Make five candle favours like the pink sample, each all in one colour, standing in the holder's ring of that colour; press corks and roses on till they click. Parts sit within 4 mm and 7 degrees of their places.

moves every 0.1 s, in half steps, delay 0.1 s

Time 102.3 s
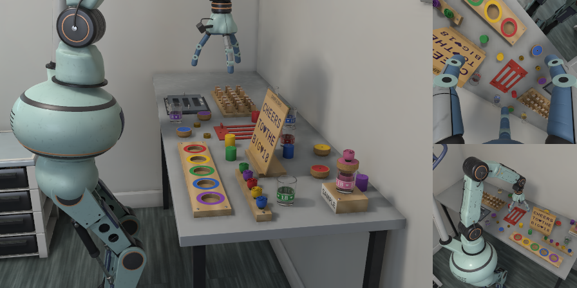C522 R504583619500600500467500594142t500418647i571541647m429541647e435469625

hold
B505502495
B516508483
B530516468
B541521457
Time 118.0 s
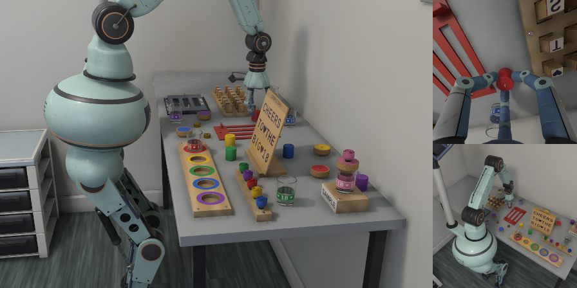C522 R537639681500600500565500576029t500479646i518511646m478512646e494503665

R479436469
R461444445500496500500m514493494
R446460422499492502500t500509496
R439472411499490502500
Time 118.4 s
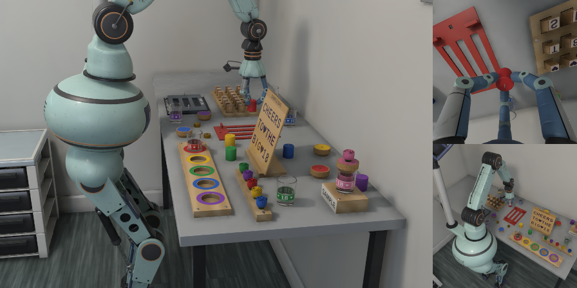C522 R531627672500600500563500577027t500479646i518510646m479512646e487493660

R439480411500488500500
R439482409499486502500
R437480407499486502500
R437480407499486502500
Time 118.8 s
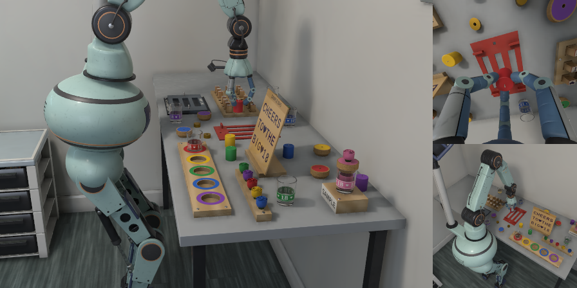C522 R517622652500600500556500583027t500479646i518510646m479512646e479483650

R437480410497486500500
R439480409497486500500
R437480407499486502500
R437480407499486502500
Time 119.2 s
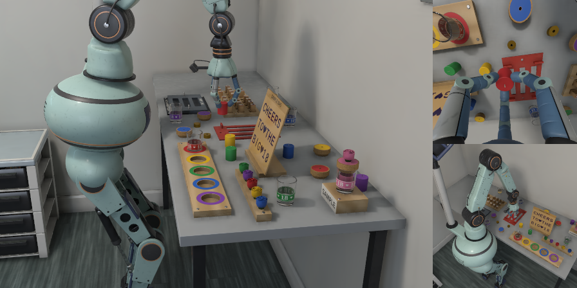C522 R504618632500600500547500588027t500479646i518510646m479512646e470476640

R439482409499488502500
R439484409499490502500
R441488413499490502500
R450506427497492500500
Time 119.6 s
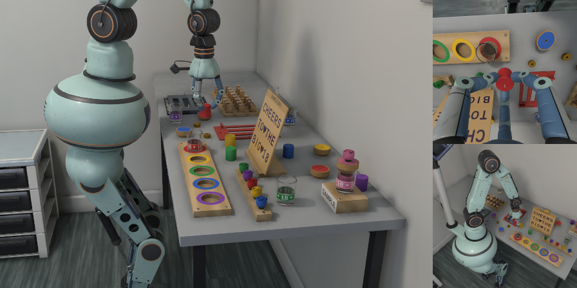C522 R489614611500600501538499593027t500479646i518510646m479512646e459472630

R464526445
R481530468499498502500
R494522488
R500510497
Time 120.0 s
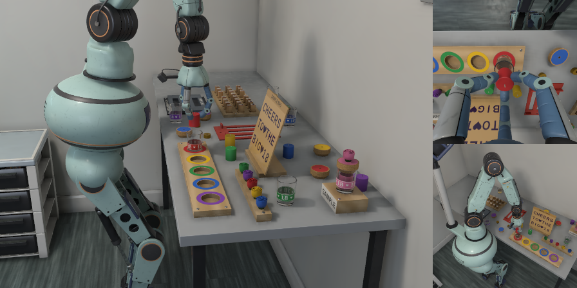C522 R484618603500600500536500593027t500479646i518510646m479512646e461474624

R500504500i486494494
hold
R500500500
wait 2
R502508501
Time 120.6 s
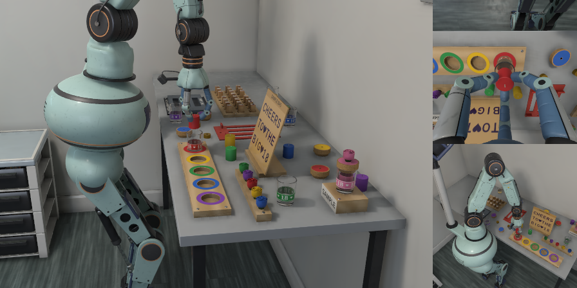C522 R484619603500600500536500593027t500479646i518510646m479512646e463474623

R503516500
R503526500
R503532500
R501530498
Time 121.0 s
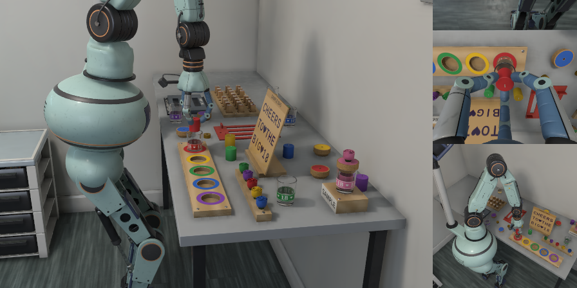C522 R484623603500600500536500593027t500479646i518510646m479512646e466477622

R500524500
R500514500
R500508500t500507497i489496495m511494495
Rt500502499i496498499m504498499
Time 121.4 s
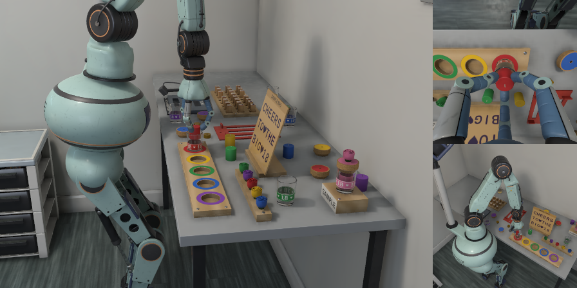C522 R484628603500600500536500593027t500479646i518510646m479512646e471481618

Rt500499500i501500500m499501500
Rt500497500i503501500m497502500
Rt500496500i503502500m497502500
hold
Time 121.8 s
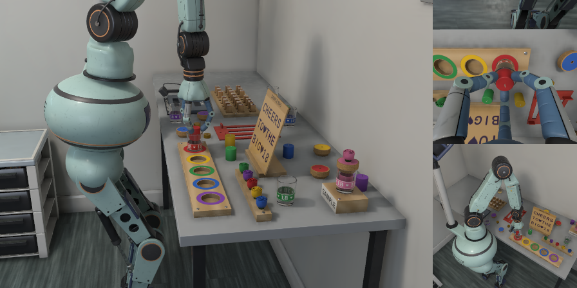C522 R484628603500600500536500593031t500478646i519511647m477513647e471481618

Ri503502500m500500499
Rt500498501i503502500m501500500
hold
hold
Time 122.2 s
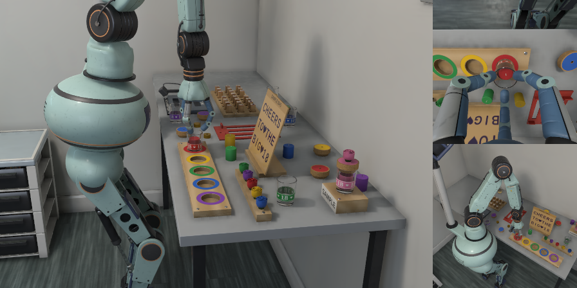C522 R484628603500600500536500593037t500474646i522513647m476513646e471481618

R502486501t500497500i503502500m498501500
R503468500t500494500i505503500m495503500
R511446496t500484500i513508500m487508500
R523426490500498500500m488507500
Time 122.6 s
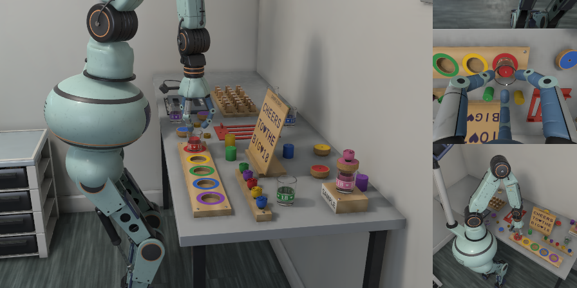C522 R485625603500600500536500593043t500471647i525515647m475514646e468478620

R538416483500496500500i509505500
R552414477500494500500
R567420471500492500500
R578432466500490500500
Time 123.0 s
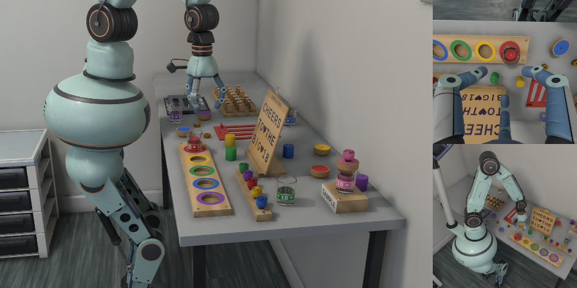C522 R492608600500600499533500594069t500457647i537521647m463521647e456471628

R588444463500488500500
R592458461500486500500
R596468460500484500500
R598476456500484500500
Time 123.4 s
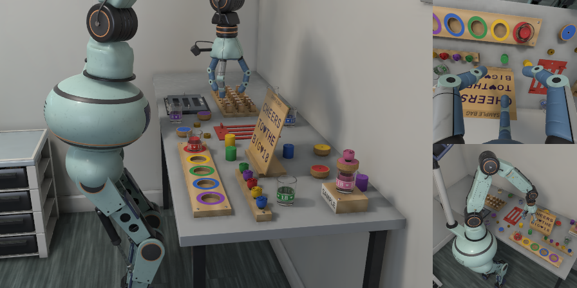C522 R511595592500600499525501597070t500457647i537522647m463521647e459472627

R598480456500484500500
R600482458501484498500
R600484458500482497500
R598486456498482499500
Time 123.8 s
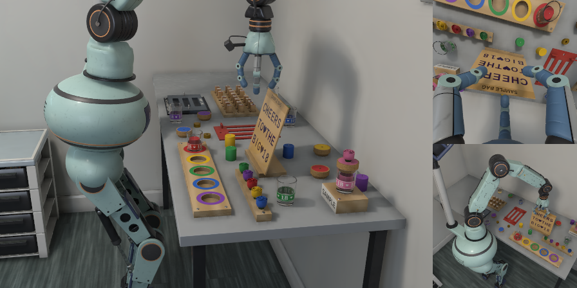C522 R532590582499600500513500599070t500457647i537522647m463522647e471480620

R600494458498484499500
R600506458500486497500
R597524458500486497500
R591544459500488497500
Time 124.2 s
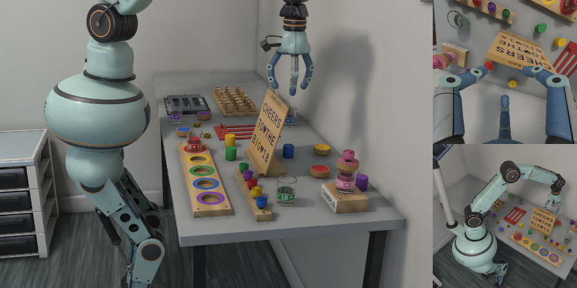C522 R556590572499600500499500600070t500457647i537522647m463522647e488498611

R577564465498492499500
R562582471498494499500
R540596483
R522606491
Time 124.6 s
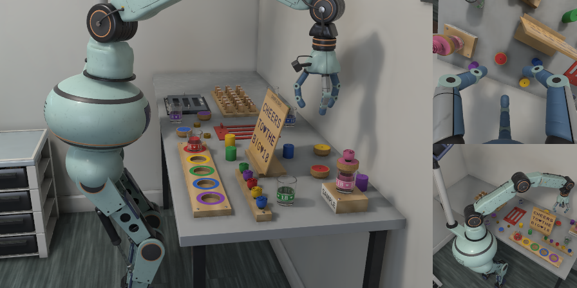C522 R571602566499600500493500600070t500457647i537522647m463522647e497516606

R508608496500500497500
R504606498
R501592498
R500572500
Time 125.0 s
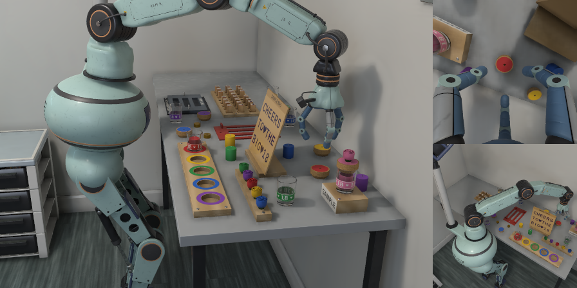C522 R573625565500600500493500600070t500457647i537522647m463522647e502531603

R500544500
R500524500
R500510500
hold
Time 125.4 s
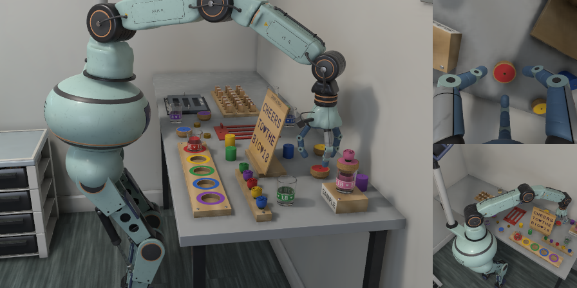C522 R573636565500600500493500600070t500457647i537522647m463522647e503537602

R500500500
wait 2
R500506500
R501516498
R501528498
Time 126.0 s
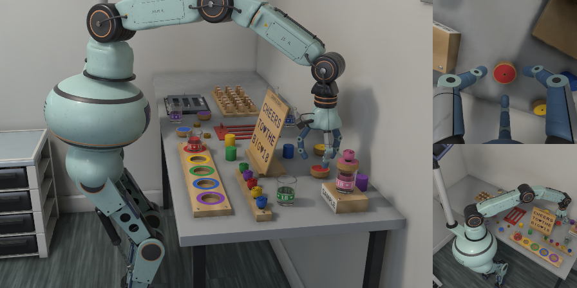C522 R573637565500600500493500600070t500457647i537522647m463522647e504538602

R500536500
R500532500
R500524500t500505500i496497500m504497500
R501516498
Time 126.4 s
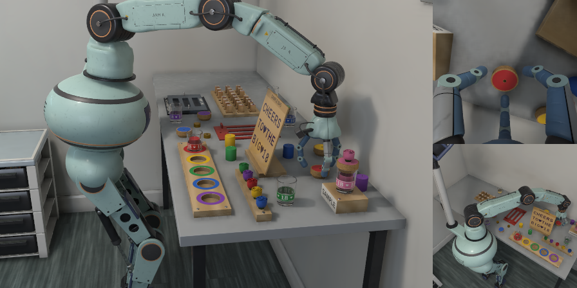C522 R574644565500600500493500600070t500457647i537522647m463522647e504543601

R500510500t500505500i495497500m504498500
Rt500506500i495498500m504498500
Rt500506500i495498500m504498500
R500500500t500506500i495497500m504498500
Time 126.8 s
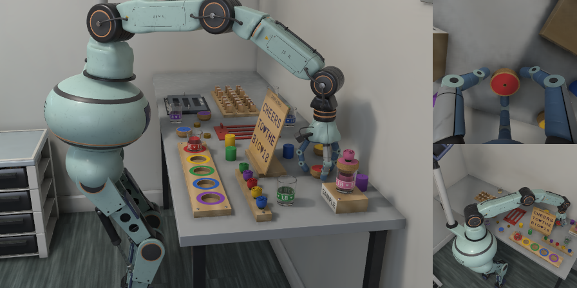C522 R574646565500600500493500600059t500463647i532519647m467519647e505545601

Rt500506500i495497500m504498500
Rt500506500i495497500m504498500
Rt500506500i495497500m504497500
Rt500502499i498499499m501499499
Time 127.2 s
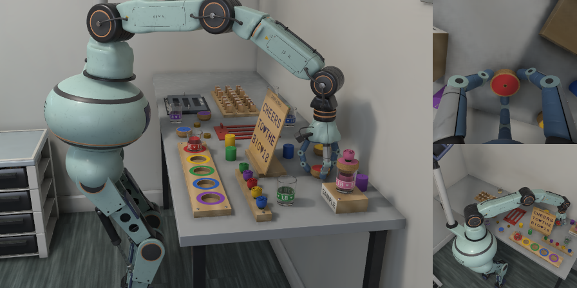C522 R574646565500600500493500600047t500470647i527516647m471517647e505545601

Rt500511496i486492494m514492495
R500498500t500522490i473484485m527484486
R500488500t500528486i466480479m535480480
R500472500
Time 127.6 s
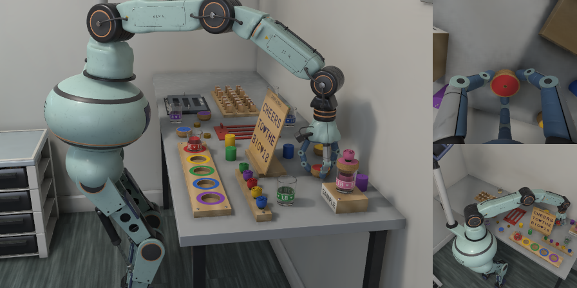C522 R574645565500600500493500600043t500473646i525514646m473516646e504545601

R500446500i468482480
R500420500m534480480
R500404500
R499396502t500524488i467488482m534479480
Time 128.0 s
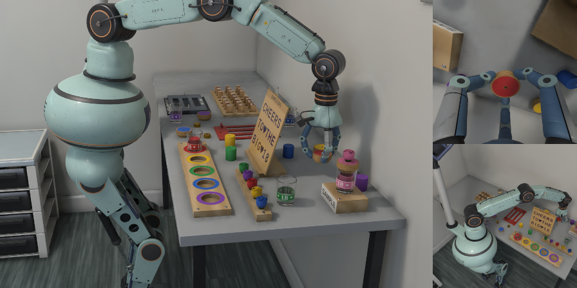C522 R574632565500600499493501600041t500474645i525510645m472518646e503536602

R494394505
R486396512i468494484m534475479
R475400524502502501500t500522489i468496484
R463406535502504501500
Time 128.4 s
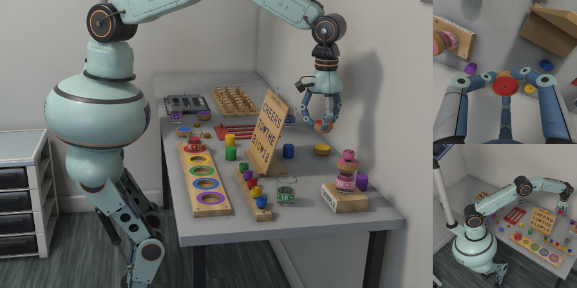C522 R571607567500600500493500600040t500476645i522507644m470520647e497516606

R451418545500506500500i468497485m535474478
R440430553500508500500
R429446557502510501500
R421462558500512503500t500520490i471495485
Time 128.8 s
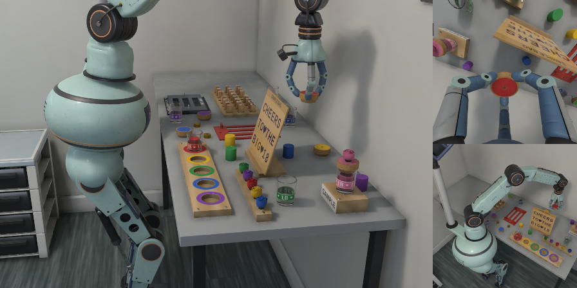C522 R560592576501600499498501600040t500477644i519511644m466517647e489499612

R415480556500514503500
R409492557502516501500t499520491i473494486m541478477
R405498553502518501500
R404502548502518501500
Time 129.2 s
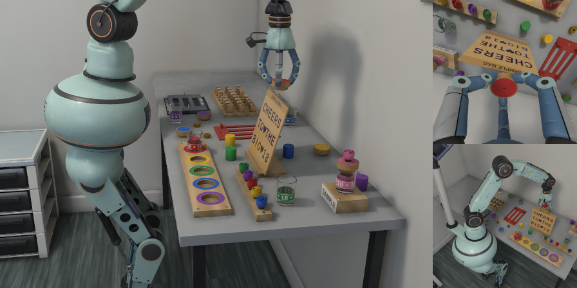C522 R538588590501600499511500599040t500478644i518512644m464516647e472480624

R401502541502516501500t499518491m542479477
R401504535500516503500
R397508533500516503500t499518492i474494487m543479477
R398514528502516501500
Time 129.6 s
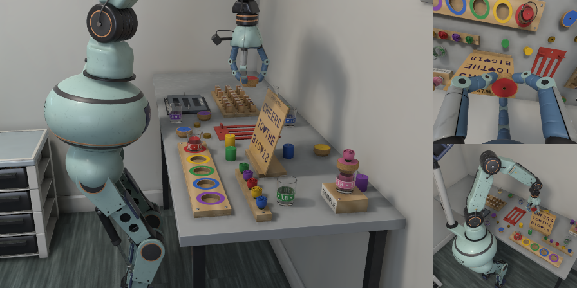C522 R519589597501600499522500598040t500478644i518512644m465517647e461472629

R400528522502514501500t499517492m543479477
R406544514500512503500t499517492i474495487
R414560511500510503500t499517492m543479476
R424572508502508501500t499516492
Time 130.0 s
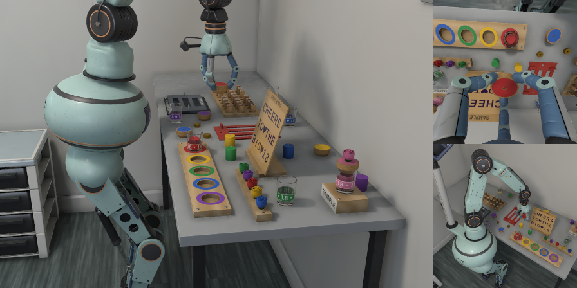C522 R498596602500600500532500595040t500478644i518513644m465517647e450468633

R439582504t498516492i475495487
R452588501499504502500t498516493m543479476
R469582501t498516493i475496488
R484566501t498515493m543480476
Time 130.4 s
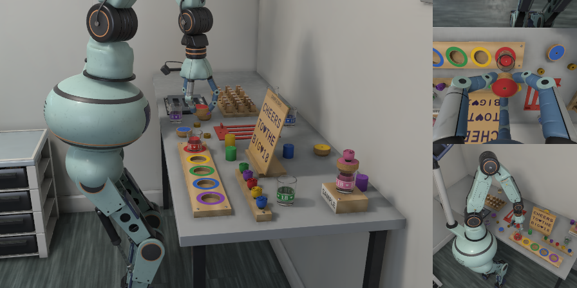C522 R485614603500600500535500594040t500478644i519513644m465518647e457471627

R493544500t498515493
R497524500t498515493
R500510500t498515493i475497488
R500502500t498515494
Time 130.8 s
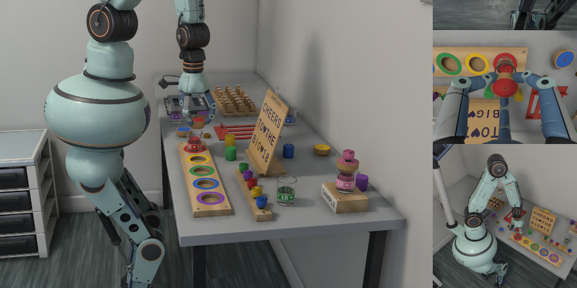C522 R484623603499600500535500594040t500478644i519513645m466518647e466477621

Rt498514494i474497488
Rt498514494m543479475
Rt498514493
Rt498514494
Rt498514494
Rt498514494
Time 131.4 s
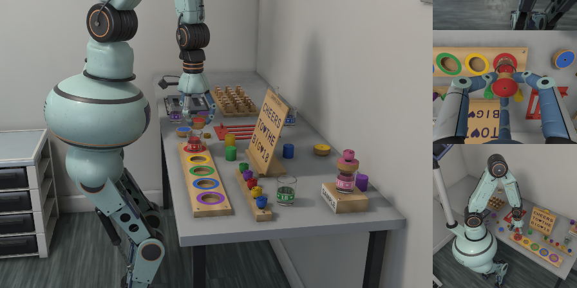C522 R484623603500600500535500594040t500478645i519513645m466518647e466477621

R500502500t498514494
R494508501t498514494m543480475
R492514501t498514494
R493520500501500498500t498514494
R497522500t498514494
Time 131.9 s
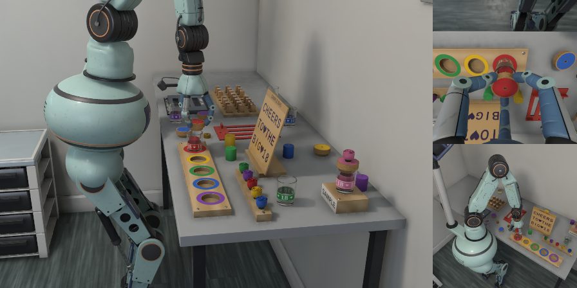C522 R483624603500600500535500594040t500478645i519513645m466519647e467478620

R498518499500500500500t498513494
R500510500t498513494
R500504500t498513494
R500502500t498513494
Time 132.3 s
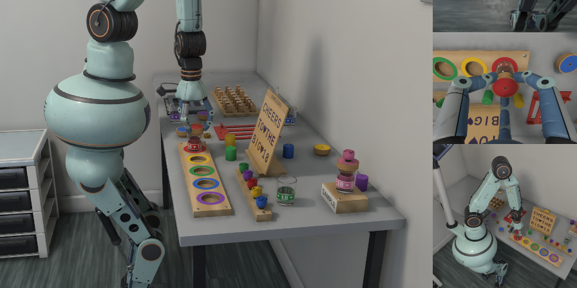C522 R483628603500600500535500594040t500478645i519513645m466519647e470480618

Rt498513494
Rt498513494
Rt498513494
R502508501t498513494
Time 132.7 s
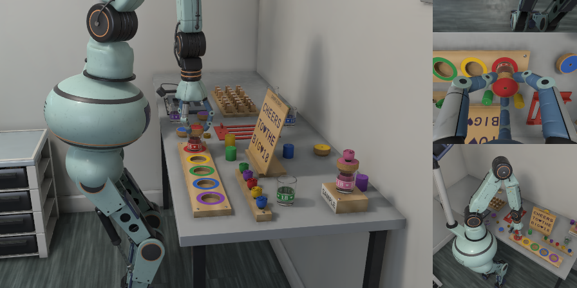C522 R482628603500600500535500594040t500478645i520513645m466519647e471481618

R502516501t498513494
R500520500t498513494
R503524500t500522489i473484482m539478480
R503526500
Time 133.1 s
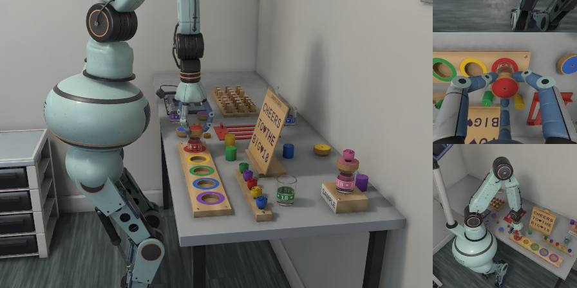C522 R482630603501600500536500593040t500477644i520511644m467519645e472482616

R503526500
hold
R503518500i474488485m539478481
R504506501
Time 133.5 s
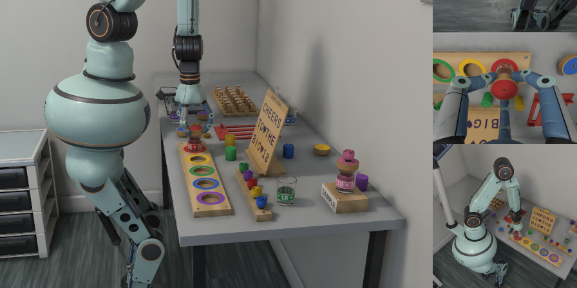C522 R482631603501600500536500593039t500477644i520509642m467519645e473482616

R504494501
R503488500
R500484500
R498488499
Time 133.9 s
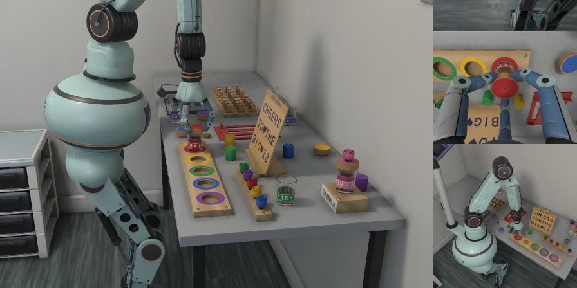C522 R483628603500600500535500593040t500477645i521508643m468520646e471481618

R498494499
hold
Rt500522488i472489484m537476480
hold
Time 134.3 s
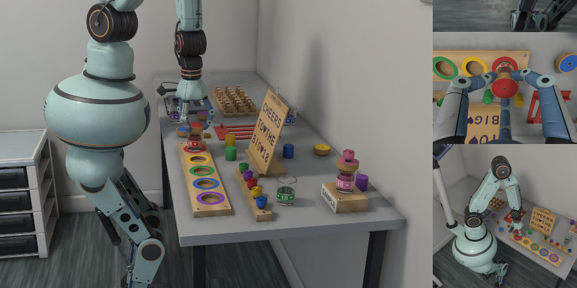C522 R483627603500600500535500594040t500477645i521508643m468520646e470480618

hold
hold
R500506500
R500512500
R500510500i471490484m537475480
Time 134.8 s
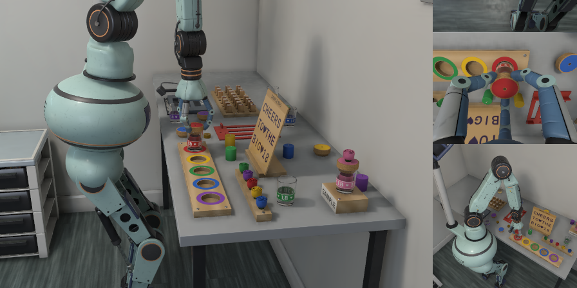C522 R483628603500600500535500594040t500477645i521508643m468519646e470480618

R500506500t500517492i478491489m529480487
Rt500506497i492497497m511493497
Rt500499500i501500500m500501500
Rt500497500i503501500m498502500
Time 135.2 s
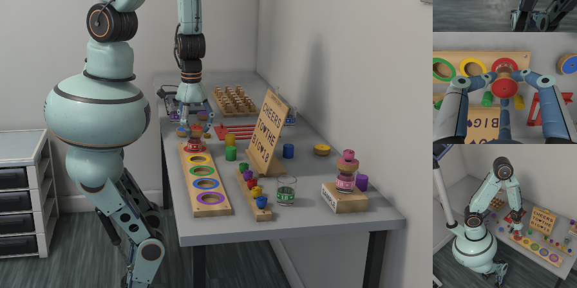C522 R483630603500600500535500594040t500476645i521508643m467519647e472482617

Rt500496500i504502500m496503500
Rt500490501i508507502m496502500
Rt500491501i507508502m498501499
Ri506507502m502498500
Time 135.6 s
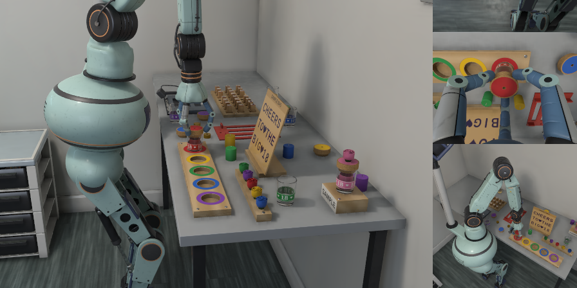C522 R483630603500600500535500594050t500470645i526510644m464522647e472482617

Rm505497500
Ri502502501m505497500
hold
hold
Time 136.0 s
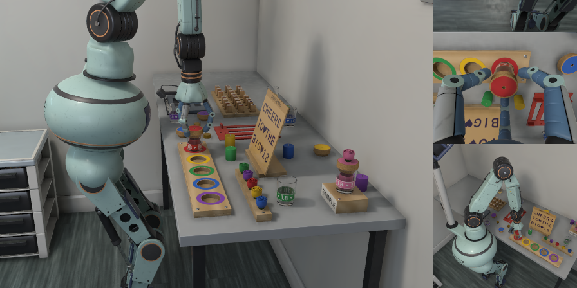C522 R483630603500600500535500594057t500464646i531517646m467519647e472482617

R502486501t500495500i503503500m498501500
R501470498t500504500i496499500m504497500
R508456486t500504500
R516450469t500504500i496498500
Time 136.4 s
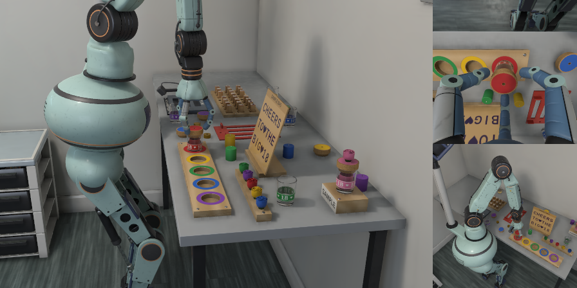C522 R483626603500600500535500594060t500462646i532519646m467519646e469479619

R532464441t500504500i496498500m504498500
R547488418i497498500m504498500
R556502407t500501500i500499500m501500500
R556508407t500505499i493496498m508496498
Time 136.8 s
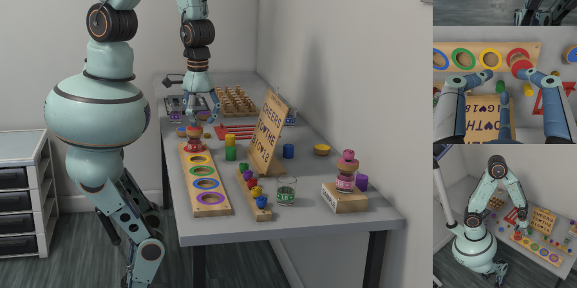C522 R490619591500600501536499593047t500469646i527516646m473516646e465477617

R554508408t500501500i499499500m501499500
R556508407t500505499i493496498m507496498
R556508407t500498501i502501501m499501501
R556508407t500499501m498501501
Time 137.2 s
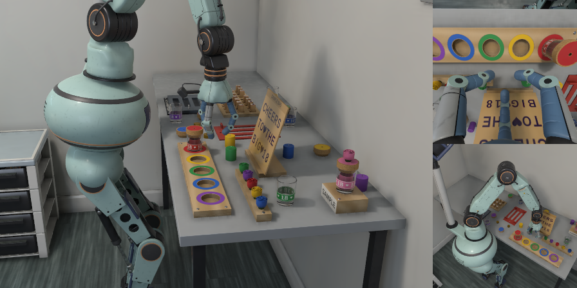C522 R502621571500600501535499594039t500471646i524514645m477514646e471485606

R556508407
R554508408
R554510408
R552514411
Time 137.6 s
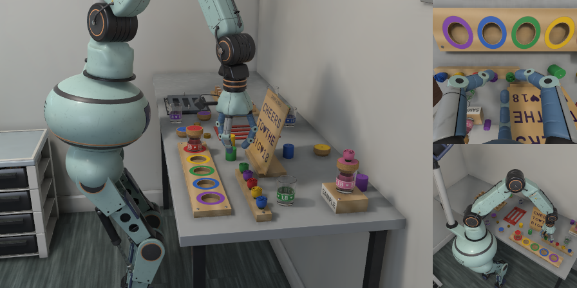C522 R514623550500600501535499594042t500470647i525514646m475514647e476496595

R540526430
R530534450
R516530475
R507522490
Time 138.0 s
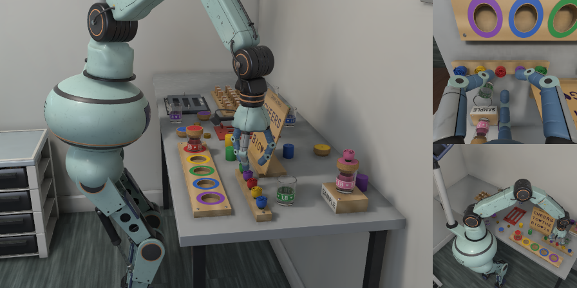C522 R523628535500600501535499594043t500470647i525515646m475514647e480510586

R501510498
hold
hold
hold
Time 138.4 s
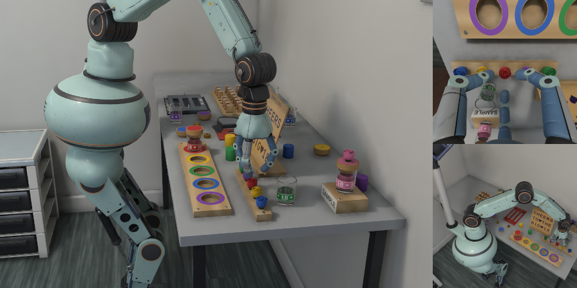C522 R524631534500600501535499594043t500470647i525515646m475514647e481512585

hold
R500508500
R500516500
R500528500
R500536500
